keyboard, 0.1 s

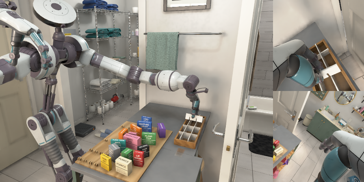R -354 100 665, 0 100 0, 95 0 -32, 119, tips 21 -14 152, 30 130 154, 6 130 155. L 386 579 1281, -11 97 -22, -43 -25 -87, 0, tips 21 -48 153, 34 -66 155, 9 -69 154. Base. Camera 1490, 0 29 96, 100 1 0

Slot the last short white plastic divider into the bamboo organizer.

L> f3 k1 q2 thumb 1 0 0
